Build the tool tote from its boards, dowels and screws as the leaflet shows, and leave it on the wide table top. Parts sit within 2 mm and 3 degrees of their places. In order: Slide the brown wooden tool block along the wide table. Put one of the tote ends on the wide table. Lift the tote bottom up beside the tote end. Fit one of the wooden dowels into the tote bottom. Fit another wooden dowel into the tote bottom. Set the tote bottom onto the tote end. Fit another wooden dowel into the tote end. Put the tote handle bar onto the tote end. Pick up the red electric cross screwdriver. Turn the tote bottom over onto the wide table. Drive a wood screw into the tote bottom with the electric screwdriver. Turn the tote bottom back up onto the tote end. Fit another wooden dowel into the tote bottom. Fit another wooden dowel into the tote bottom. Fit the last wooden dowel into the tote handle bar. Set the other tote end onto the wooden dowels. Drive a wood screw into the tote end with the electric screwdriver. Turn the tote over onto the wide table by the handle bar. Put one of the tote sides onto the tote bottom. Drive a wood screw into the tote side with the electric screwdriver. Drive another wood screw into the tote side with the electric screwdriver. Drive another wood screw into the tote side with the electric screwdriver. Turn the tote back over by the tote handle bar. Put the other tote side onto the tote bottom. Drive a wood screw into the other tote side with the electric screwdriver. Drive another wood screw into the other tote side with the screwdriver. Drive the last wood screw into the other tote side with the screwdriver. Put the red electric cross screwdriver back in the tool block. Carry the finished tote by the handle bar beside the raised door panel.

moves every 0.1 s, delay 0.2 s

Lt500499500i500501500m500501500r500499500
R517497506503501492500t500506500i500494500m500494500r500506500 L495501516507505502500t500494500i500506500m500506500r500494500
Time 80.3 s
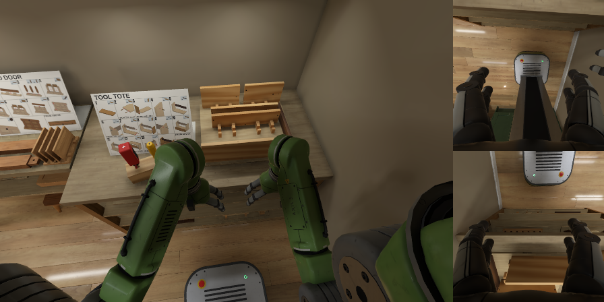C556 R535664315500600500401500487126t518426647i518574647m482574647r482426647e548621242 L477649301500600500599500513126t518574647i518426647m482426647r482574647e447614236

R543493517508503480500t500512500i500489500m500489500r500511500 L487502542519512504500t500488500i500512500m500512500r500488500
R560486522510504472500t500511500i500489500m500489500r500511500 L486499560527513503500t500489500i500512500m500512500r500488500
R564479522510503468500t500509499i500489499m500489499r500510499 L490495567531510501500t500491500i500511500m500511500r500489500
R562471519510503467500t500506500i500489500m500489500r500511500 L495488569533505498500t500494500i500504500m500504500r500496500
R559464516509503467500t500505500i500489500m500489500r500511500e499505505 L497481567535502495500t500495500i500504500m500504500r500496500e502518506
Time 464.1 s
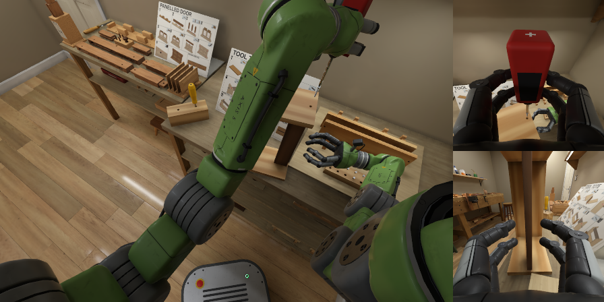C556 R573652355406500534534500594040t518472646i518528646m482527647r482472646e582617285 L560555360564535569574499432034t519525646i518475645m482475645r482525646e486592280

R470499508t500503500i500495499m500495499r500505499 Li499551467m498549470r498450469
R471498508t500511497i500483495m500483495r500517495 Li499551467m498549470r498450469
R471498508t500501500i500497500m500497500r500503500 Li499551467m498549470r498450469
R477499507i500504501m500504501r500496501 Li499551467m498549470r498450469
R487499503t500495502i500509503m500509503r500491503 Li499551467m498549470r498450469
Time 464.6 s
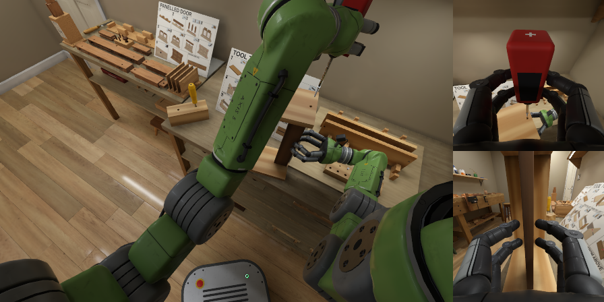C556 R560652360406501533533500594018t518481645i518515644m482516644r482485644e575621284 L560555360564535569574499432034t519525646i518475645m482475645r482525646e486592280

Ri500506501m500506501r500494501 Li499551467m498549470r498450469
Rm500502500 Li499551467m498549470r498450469
R500499498 Li499551467m498549470r498450469
Li499551467m499549470r498450469
Rt500502500i500498500m500498500r500502500 Li499551467m499549470r498450469
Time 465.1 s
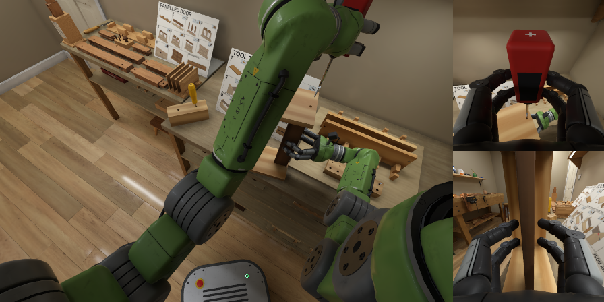C556 R556652361406500533533500594030t518477647i518523647m482523647r482477647e571622284 L560555360564535569573499432034t519525646i518475645m482475645r482525646e486592280

Rt500505500i500495500m500496500r500505500 Li499551467m499549470r498450469
Rt500505500m500496500 Li499551467m499549470r499450469
Rt500505500i500495500m500495500r500505500 Li499551467m499549470r499450469
Rt500505500i500495500m500495500r500505500 Li499551467m499549470r499450469
Rt500505500i500495500r500505500 Li499551467m499549470r499450469
Rt500505500i500495500m500495500r500505500 Li499551467m499549470r499450469
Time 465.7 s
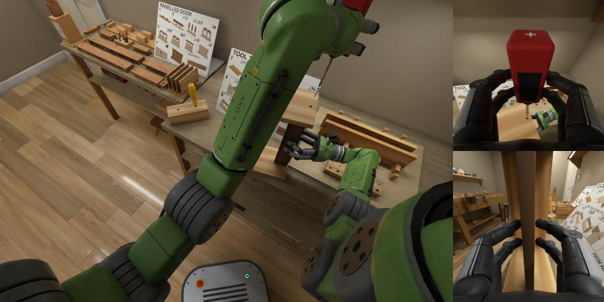C556 R556652361406500533533500594020t518482647i518519647m482519646r482481647e571622284 L560555360564535569574499432034t519525646i518475645m482475645r482525646e486592280

Rt500500499i500495500m500495500r500505500 Li499551467m499549470r499450469
Ri500499500m500498500r500501500 Li499551467m499549470r499450469
Rt500514494i500481492m500482492r500518492 Li499551467m499549470r499450469
Rt500528485i500464477m500465478r500536477 Li499551467m499549470r499450469
Rt500538476i500452462m500453463r500548461 Li499551467m499549470r499450469
Rt500536476r500547462 Li499551467m499549470r499450469
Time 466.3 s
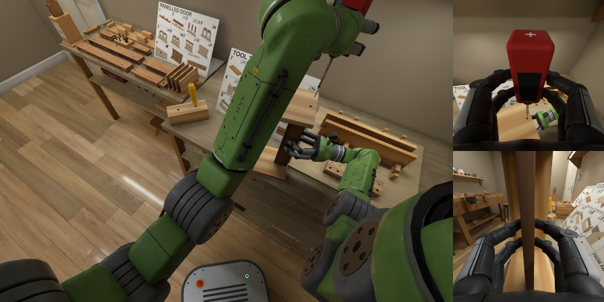C556 R556652361406500533533500594012t518486646i518514647m482514647r482486647e571622284 L560555360564535569574499432034t519525646i518475645m482475645r482525646e486592280

Rt500535477r500546464 Li499551467m499549470r499450469
Li499551467m499549470r499450469
R500499499500500500500 Li499551467m499549470r499450469
Li499551467m499549470r499450469
Li499551467m499549470r499450469
Li499551467m499549470r499450469
L498500499i499551467m499549470r499450469
L499508499i499551467m499549470r499450469
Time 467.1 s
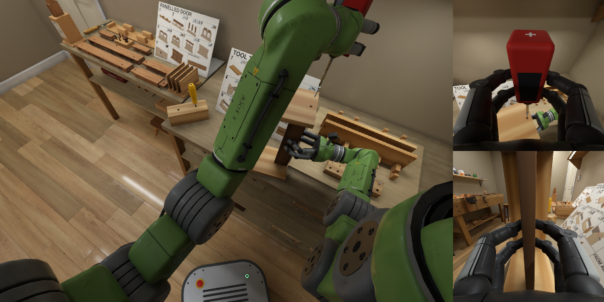C556 R556652361406500533533500594009t518488645i518513646m482513646r482488645e571622284 L560555360564535569573499432034t519525646i518475645m482475645r482525646e486592280

L500518499i499551467m499549470r499450469
L501520499501500500500i499551467m499549470r499450469
L500515498i499551467m499549470r499450469
L499512498i499551467m499549470r499450469
L499511498i499551467m499549470r499450469
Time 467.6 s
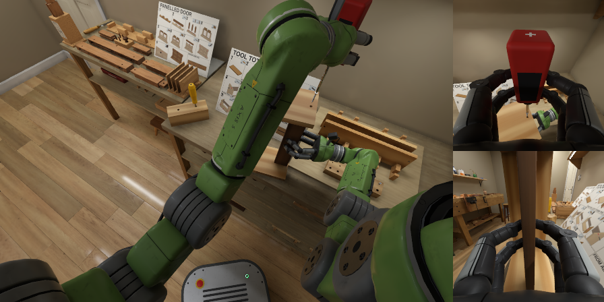C556 R556652361406500533533500594009t518488645i518513646m482513646r482488645e571622284 L560562360564535569574500432034t519525646i518475645m482475645r482525646e485597279

L499509499i499551467m499549470r499450469
L499509498i499551467m499549470r499450469
L499506498i499551467m499549470r499450469
L499504498i499551467m499549470r499450469
L499502498i499551467m499549470r499450469
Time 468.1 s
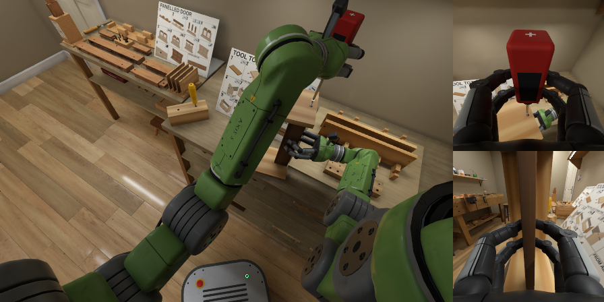C556 R556652361406500533533500594009t518488645i518513646m482513646r482488645e571622284 L560568360564535569574500432034t519525646i518475645m482475645r482525646e484601277

Lt499463482i499551467m499549470r499450469
L499500499i499551467m499549470r499450469
Li499551467m499549470r499450469
Li499551467m499549470r499450469
Li499551467m499549470r499450469
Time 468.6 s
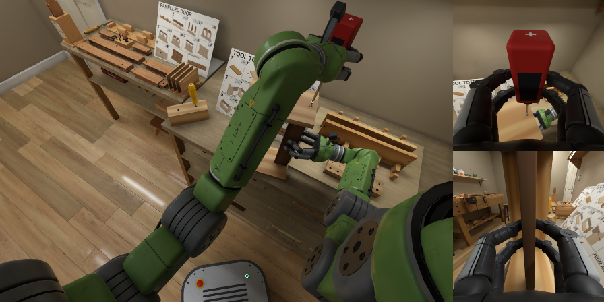C556 R556652361406500533533500594009t518488645i518513646m482513646r482488645e571622284 L560569360564534569573499432035t519525646i518475645m482475645r482525646e483602277

Li499551467m499549470r499450469
L499503499i499551467m499549470r499450469
L499505498i499551467m499549470r499450469
L499507498i499551467m499549470r499450469
L499509499i499551467m499549470r499450469
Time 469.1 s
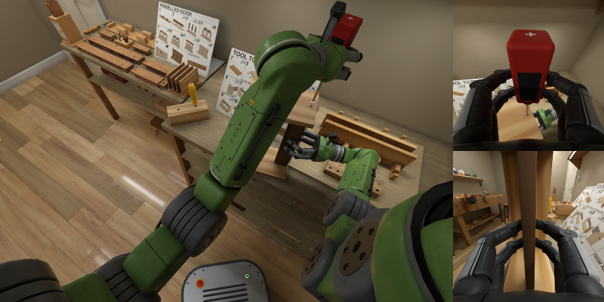C556 R556652361406500533533500594009t518488645i518513646m482513646r482488645e571622284 L560569360564534569573499432035t519525646i518475645m482475645r482525646e483602277

Rt500534479i500453462r500545465 L500510500i499551467m499549470r499450469
L500510501i499551467m499549470r499450469
L500510501i499551467m499549470r499450469
Li499551467m499549470r499450469
L500510500i499551467m499549470r499450469
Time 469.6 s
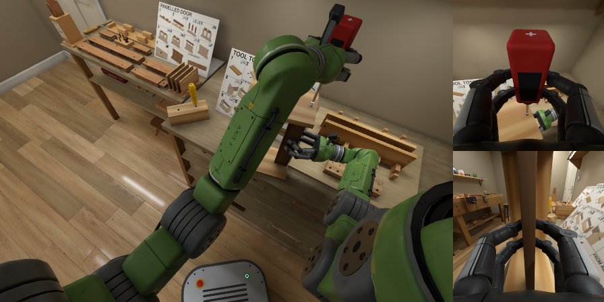C556 R556652362406500533533500594009t518488645i518513646m482513646r482488645e572622284 L560569360564533569574499432035t519525646i518475645m482475645r482525646e483603276

L500510500i499551467m499549470r499450469
Li499551467m499549470r499450469
L500510501i499551467m499549470r499450469
Li499551467m499549470r499450469
Li499551467m499549470r499450469
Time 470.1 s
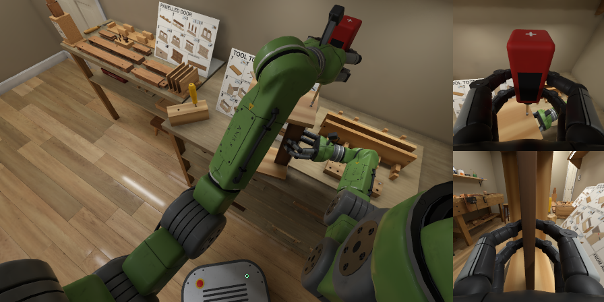C556 R556652362406500533533500594009t518488645i518513646m482513646r482488645e572622285 L560570360564533569574499432035t519525646i518475645m482475645r482525646e483603276

Li499551467m499549470r499450469
Li499551467m499549470r499450469
Li499551467m499549470r499450469
Li499551467m499549470r499450469
Li499551467m499549470r499450469
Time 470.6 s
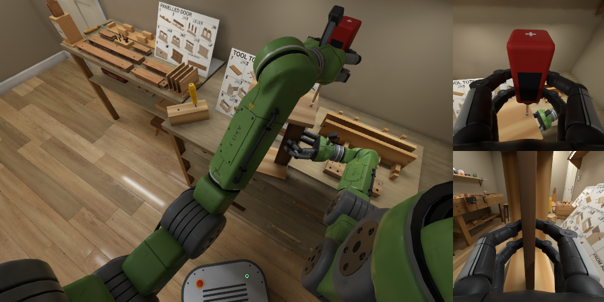C556 R556652362406500533533500594009t518488645i518513646m482513646r482488645e572622285 L560570360564533569574499432035t519525646i518475645m482475645r482525646e483603276

Li499551467m499549470r499450469
Li499551467m499549470r499450469
L499508500i499551467m499549470r499450469
Li499551467m499549470r499450468
L500509500i499551467m499549470r499450469
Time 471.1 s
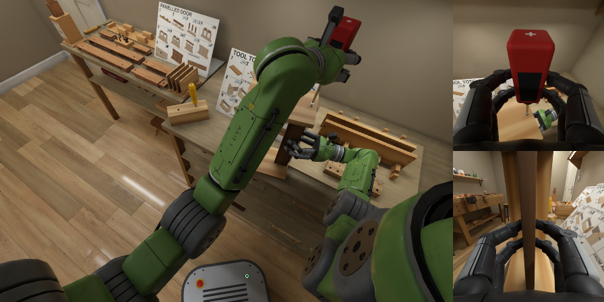C556 R556652362406500533533500594009t518488645i518513646m482513646r482488645e572622284 L560570360564533569574499433035t519525646i518475645m482475645r482525646e483603276

Li499551467m499549470r498450468
Li499551467m499549470r498450469
Li499551467m498549470r498450468
Li499551467m498549470r498450468
L499509500i499551467m498549470r498450468
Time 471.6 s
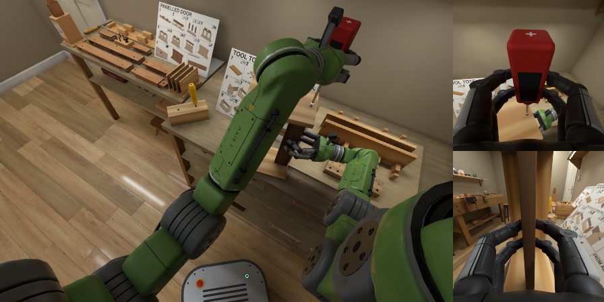C556 R556652362406500533533500594009t518488645i518513646m482513646r482488645e572622284 L560570360564533570574499433035t519525646i518475645m482475645r482525646e483603276

Li499551467m498549470r498450468
L500509501i499551467m498549470r498450468
L500510501i499551467m498549470r498450468
Li499551467m498549470r498450468
Li499551467m498549470r498450468
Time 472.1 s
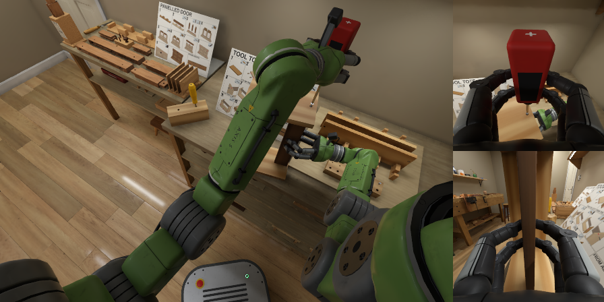C556 R556652362406500533533500594009t518488645i518513646m482513646r482488645e572622284 L560571360564533570574499433035t519525646i518475645m482475645r482525646e483604276

Li499551467m498549470r498450468
Rt500533479i500452461m500454463 L500510500i498551467m498549470r498450468
Li498551467m498549470r498450468
Li498551467m498549470r498450468
L500510501i498551467m498549470r498450468
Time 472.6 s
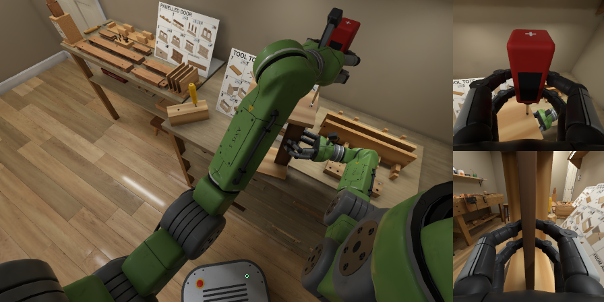C556 R556652362406500533533500594009t518488645i518513646m482513646r482488645e572622285 L560571360564533570574499433035t519525646i518475645m482475645r482525646e483604276

Li498551467m498549470r498450468
L500510500i498551467m498549470r498450468
L500511500i498551467m498549470r498450468
Li498551467m498549470r498450468
Li498551467m498549470r498450468
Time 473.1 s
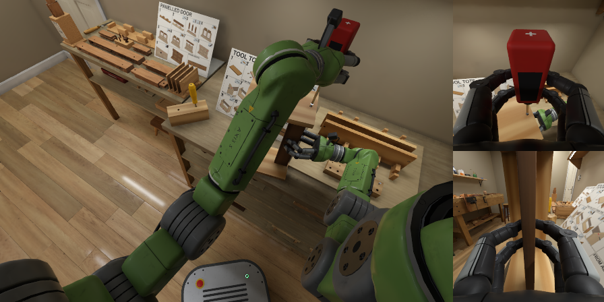C556 R556652362406500533533500594009t518488645i518513646m482513645r482488645e572622285 L560571360564533570574499433035t519525646i518475645m482475645r482525646e483604276

Li498551467m498549470r498450468
L500511501t500463481i498551467m498549470r498450468
Li498551467m498549470r498450468
Li498551467m498549470r498450468
L500511500i498551467m498549471r498450469
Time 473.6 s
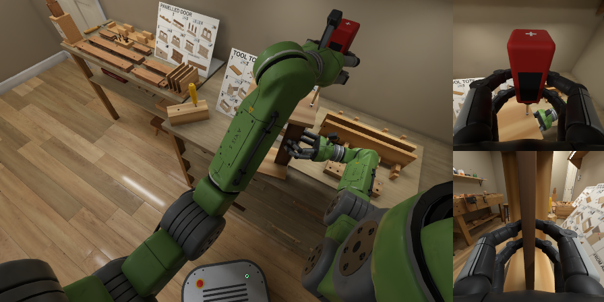C556 R556652362406500533533500594009t518488645i518513646m482513645r482488645e572622285 L560571360564533570574499433034t519525646i518475645m482475645r482525646e483604276

Li498551467m498549471r498450469
Li498551467m498549470r498450468
L501511501i498551467m498549470r498450468
L501512501i499551467m498549470r498450468
Li499551467m498549470r498450468
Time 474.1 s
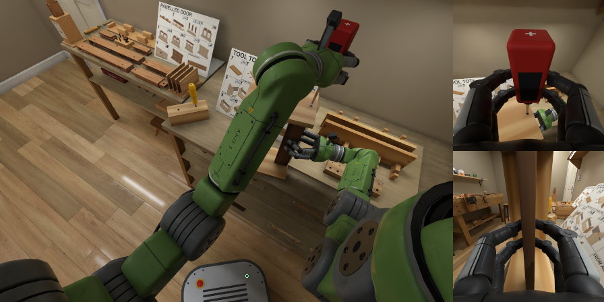C556 R556652362406500533533500594009t518488645i518513646m482513645r482488645e572622285 L560571360564533570574499433034t520525646i518475645m482475645r482526646e483604276

Lt499462479i500550470m500549471
hold
L500512501
hold
hold
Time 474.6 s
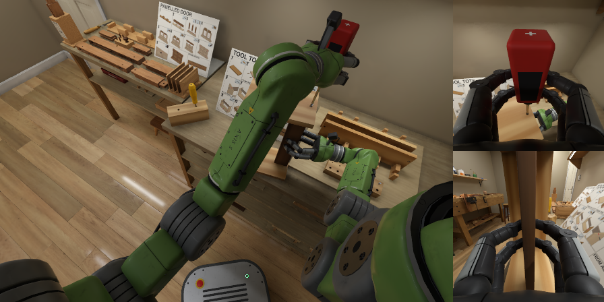C556 R556652362406500533533500594009t518488645i518513646m482513645r482488645e572622285 L560572360564533570574499433034t519525646i518475645m482475645r482525646e483604276

hold
L501513500
hold
hold
hold
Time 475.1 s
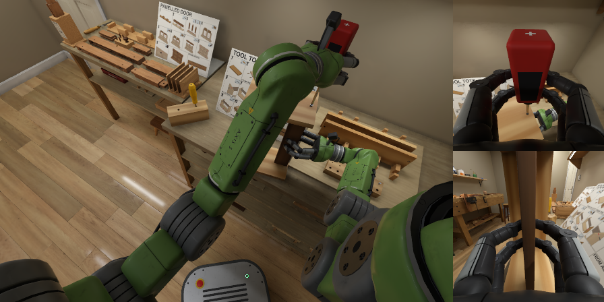C556 R556652362406500533533500594009t518488645i518513646m482513645r482488645e572622285 L560572360564533570574499433034t519525646i518474645m482475645r482525646e483605276

L500512501
hold
hold
hold
hold
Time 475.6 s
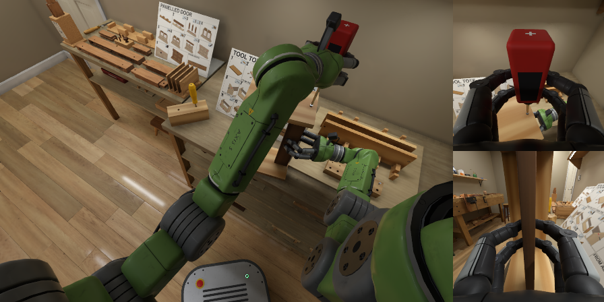C556 R556652362406500533533500594009t518488645i518513646m482513645r482488645e572622285 L560572360564533570574499433034t519525646i518474645m482475645r482526646e483605276

L501512501
Rt500533480i500452460
hold
hold
L500513501
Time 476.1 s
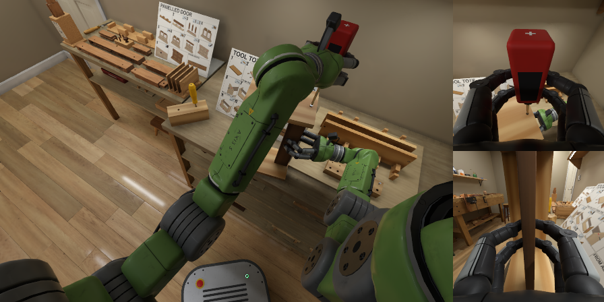C556 R556652362406500533533500594009t518488645i518513646m482513645r482488645e572622285 L560572360564533570574499433034t519525646i518474645m482475645r482525646e483605276

hold
hold
L501513500
hold
L501513501
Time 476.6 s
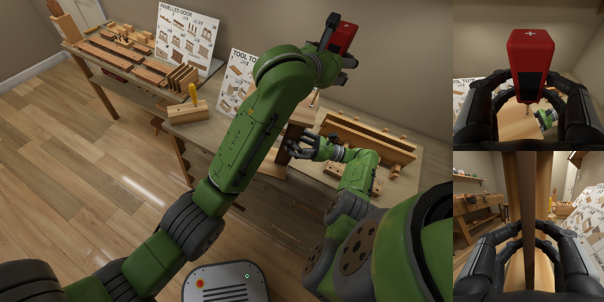C556 R556652362406500533533500594009t518488646i518513646m482513645r482488645e572622285 L560572360564533570574499433034t519525646i518474645m482475645r482526646e482605276

hold
L500513501
hold
L500514501
hold
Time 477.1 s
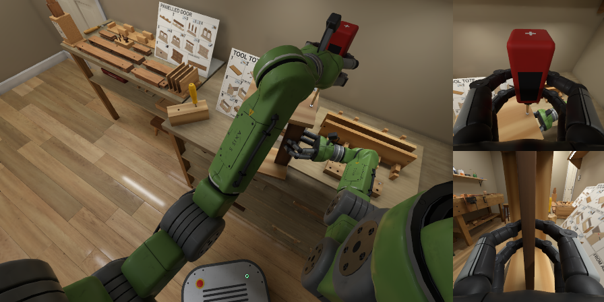C556 R556652362406500533533500594009t518488646i518513646m482513645r482488645e572622285 L560572360563533570574499433034t519525646i518474645m482475645r482525646e483605276

hold
L501514501
hold
L501514501
hold
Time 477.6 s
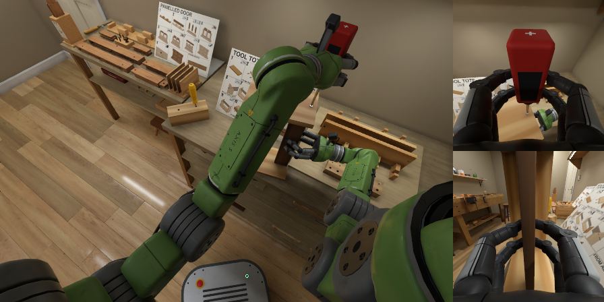C556 R556652362406500533533500594009t518488646i518513646m482513645r482488645e572622285 L560573360564533570574499433034t519525646i518474645m482475645r482525646e482605276

L500515501
hold
hold
L501515501
hold
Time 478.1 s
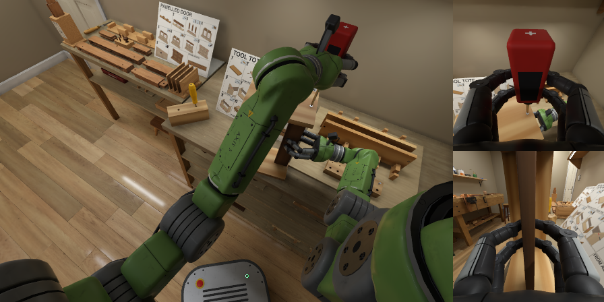C556 R556652362406500533533500594009t518488646i518513646m482513645r482488645e572622285 L560573360564532570574499433034t519525646i518474645m482475645r482526646e482605275

hold
L501515501
hold
hold
hold
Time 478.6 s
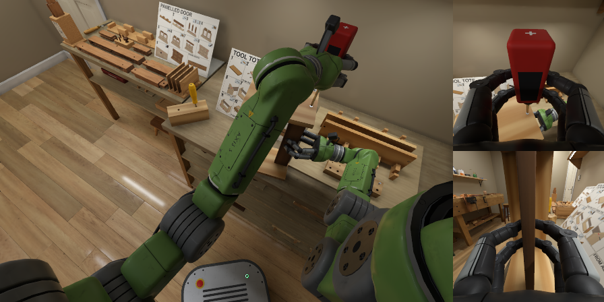C556 R556652362406500533533500594009t518488646i518513646m482513645r482488645e572622285 L560573360564532570574499433034t519525646i518474645m482475645r482526646e482606275

L501515502498501502500
hold
hold
hold
hold
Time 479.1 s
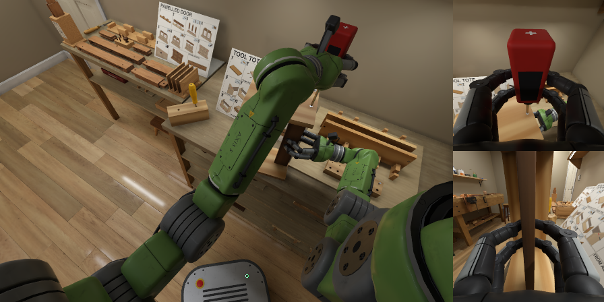C556 R556652362406500533533500594009t518488646i518513646m482513645r482488645e572622285 L560573360563533570575499434034t519525646i518474645m482475645r482526646e482606275

hold
Ri500452459m500454462
hold
hold
Rt501532481
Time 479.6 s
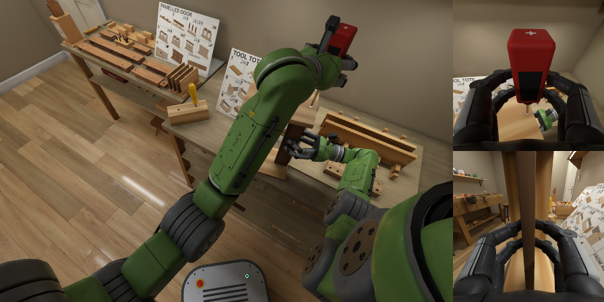C556 R556652362406500533533500594009t518488646i518513646m482513645r482488645e572622285 L560573360563533570575499434034t519525646i518474645m482475645r482526646e482606275

hold
hold
hold
hold
hold
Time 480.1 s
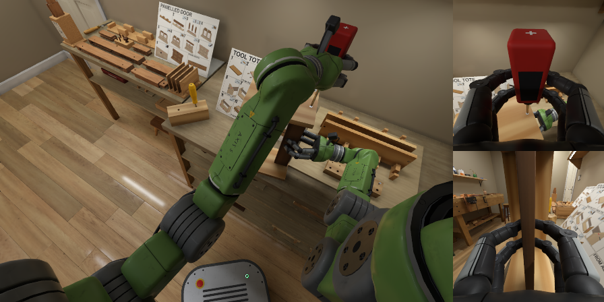C556 R556652362406500533533500594009t519488646i518513646m482513645r482488645e572622285 L560573360563533570575499434034t519525646i518474645m482475645r482526646e483606275

L500515501
L500516501
hold
L501516501
hold
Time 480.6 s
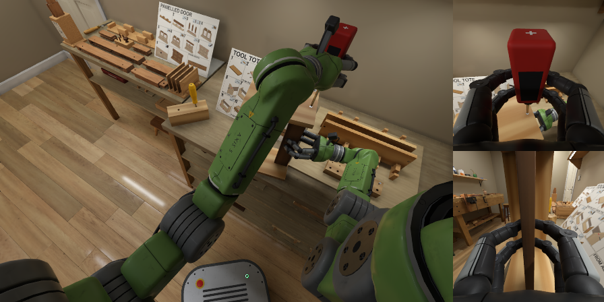C556 R556652362406500533533500594009t519488646i518513646m482513645r482488645e572622285 L560573360563532570575499434034t519525646i518474645m482475645r482526646e482606275

hold
hold
hold
hold
hold
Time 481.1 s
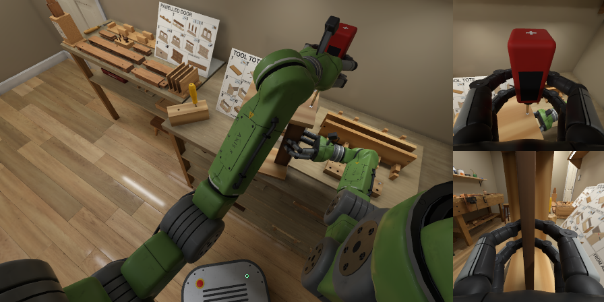C556 R556652362406500533533500594009t519488646i518513646m482513645r482488645e572622285 L560573360563532571575499434034t520525646i518474645m482475644r482526646e482606275

hold
hold
hold
L501516501
hold
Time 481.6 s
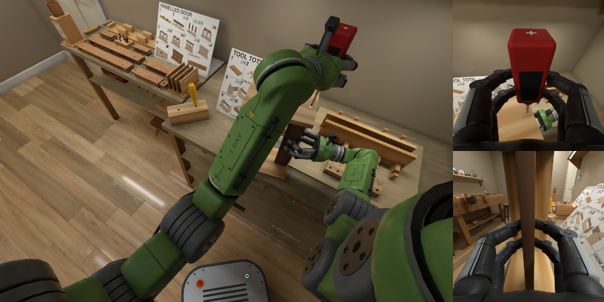C556 R556652362406500533533500594009t519488646i518513646m482513645r482488645e572622285 L560573360563532571575499434034t520525646i518475645m482475644r482526646e482606275

hold
hold
hold
hold
hold
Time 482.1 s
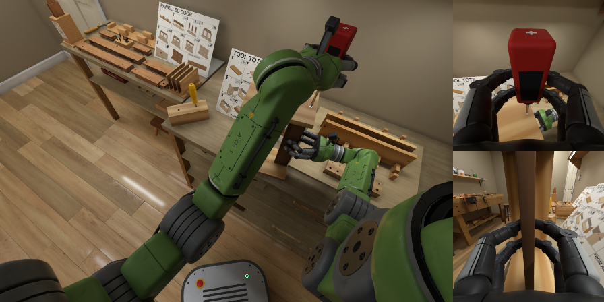C556 R556652362406500533533500594009t519488646i518513646m482513645r482488645e572622285 L560573360563532571575499434034t520525646i518475645m482475644r482526646e482606275

hold
hold
hold
hold
hold
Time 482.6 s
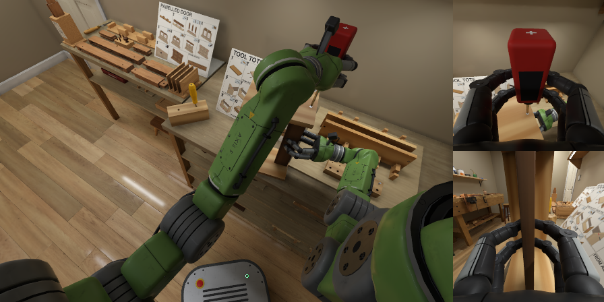C556 R556652362406500533533500594009t519488646i518513646m482513645r482488645e572622285 L560573360563532571575499434034t520525646i518475645m482475644r482526646e482606275

hold
hold
hold
hold
hold
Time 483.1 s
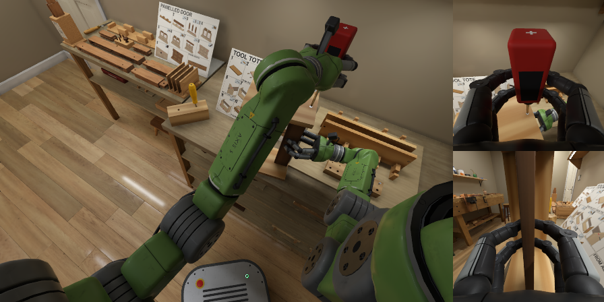C556 R556652362406500533533500594009t519488646i518513646m482513645r482488645e572622285 L560573360563532571575499434034t520525646i518475645m482475644r482526646e482606275

hold
hold
hold
L501507501
L501498501
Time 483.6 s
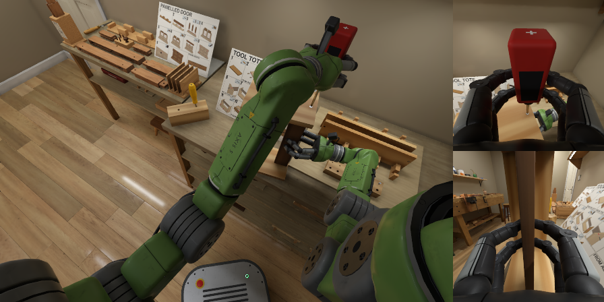C556 R556652362406500533533500594009t519488646i518513646m482513645r482488645e572622285 L560573360563532571575499434034t520525646i518475645m482475644r482526646e482606275

L500486501
L498473499
L493465496501500500500
R498497498500500499500 L485467494501498500500
R490488500497501493500e488503489 L470471492500494500500
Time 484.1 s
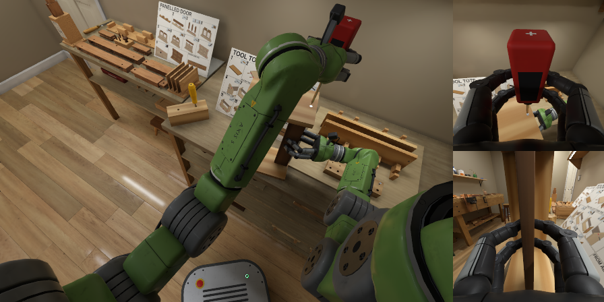C556 R556652361406500533533500594009t519488646i518512646m482512645r482488646e571622284 L560569361563535569574499433034t519525646i518475645m482475645r482526646e484601277

R481477502495502486500e479503481 L456473490500491500500
R476472502494503482500 L448474488500489499500
R477471502494503482500 L446475487500488499500e490497497
R481474503494503482500 L448476488500488500500
R485478505493503483500 L451477490500488501500
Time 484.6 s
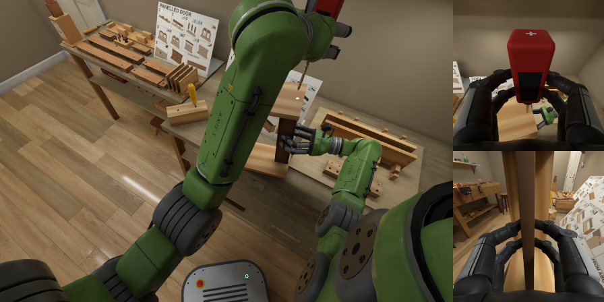C556 R549647362408517535535500594009t519488646i518512645m482512645r482488646e564623277 L543555357555535576581499442034t519525646i518475645m482475645r482525646e480596275

R487482506493503483500 L452477490500489501500e494491502
R487483506493503483500 L450477490500489500500e495493508
R487486506493503483500 L448478490500488500500e494493508
R488488507493503483500 L447483489500488500500e493494507
R489491507493503483500 L447492488500488500500
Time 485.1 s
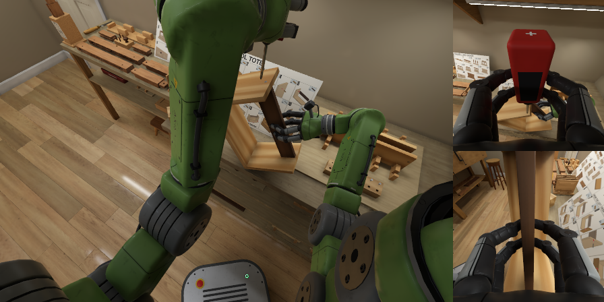C556 R541637366420550535540500592009t519488646i518512646m482512645r482488646e558618275 L517542353538534586591499459034t519525646i518475645m482475645r482525646e476593276

R490494507493503483500t499533481m500455464 L447501489499488500500
R491496508493502484500 L447508489499487500500
R491498510493502485500 L447513488500487500500
R490499511493503485500 L446515488500488501500
R489502511493503485500t501534479m500455465 L446515489500488501500
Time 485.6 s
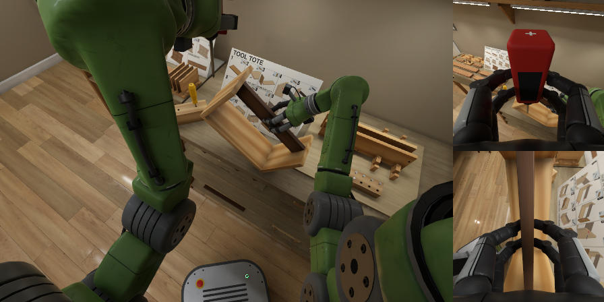C556 R537635370443577528544500590009t518487647i518512646m482512645r482487645e554612282 L489540348519534592598499480034t519525646i518475645m482475645r482525646e469593275

R488505512493503485500 L445515489500487500500
R487508513493503485500 L446516489499487500500
R487511513493503485500 L448517489499488500500
R486513514493503485500 L449520489500488500500
R484515514492503485500 L453525490500489500500
